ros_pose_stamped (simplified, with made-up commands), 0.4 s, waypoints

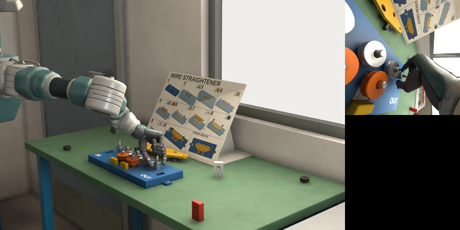R 393 -423 49, -19 -54 -82, 94 -33 0, 17, tips 15 24 124, 15 68 125, 7 44 64, -10 42 57, -22 41 51. Base. Camera -767 -1571 602, 71 66 -23, 68 -74 -2
pose: {position: {x: 0.3932, y: -0.4227, z: 0.0491}, orientation: {x: 0.778, y: 0.552, z: -0.244, w: 0.173}}
gripper: {position: 0.0174}
thumb: {thumb_x: 0.0146, thumb_y: 0.0238, thumb_z: 0.1240}
index: {index_x: 0.0149, index_y: 0.0681, index_z: 0.1253}
middle: {middle_x: 0.0068, middle_y: 0.0444, middle_z: 0.0642}
ring: {ring_x: -0.0096, ring_y: 0.0423, ring_z: 0.0565}
little: {little_x: -0.0223, little_y: 0.0410, little_z: 0.0514}
base: {forward: 0.0000, left: 0.0000, turn_left: 0.000}

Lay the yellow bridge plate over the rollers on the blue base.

pose: {position: {x: 0.3924, y: -0.4226, z: 0.0604}, orientation: {x: 0.778, y: 0.552, z: -0.244, w: 0.173}}
gripper: {position: 0.0180}
thumb: {thumb_x: 0.0156, thumb_y: 0.0238, thumb_z: 0.1239}
index: {index_x: 0.0154, index_y: 0.0698, index_z: 0.1253}
middle: {middle_x: 0.0058, middle_y: 0.0437, middle_z: 0.0741}
ring: {ring_x: -0.0096, ring_y: 0.0402, ring_z: 0.0654}
little: {little_x: -0.0210, little_y: 0.0394, little_z: 0.0586}
